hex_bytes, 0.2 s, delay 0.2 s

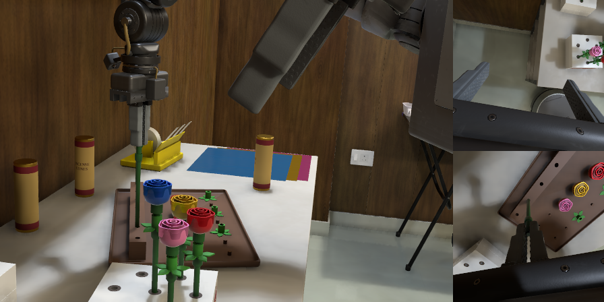R -145 241 1033, 0 100 0, 49 0 87, 6. L 34 43 385, -48 87 13, 27 0 96, 110. Base. Camera 451, 1 24 97, 100 -6 0

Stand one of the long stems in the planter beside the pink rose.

7F5692769800800800FEF800800800800800800000800800800
